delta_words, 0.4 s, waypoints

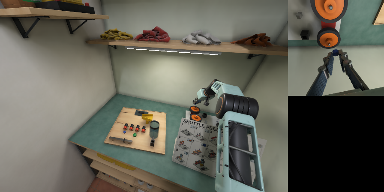R 449 555 726, -1 85 53, -100 0 -1, 19. Base. Camera 756, 0 56 83, 100 0 0

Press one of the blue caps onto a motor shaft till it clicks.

R right 17 down 14 near 2 tipaway 0 close 19 B500500500
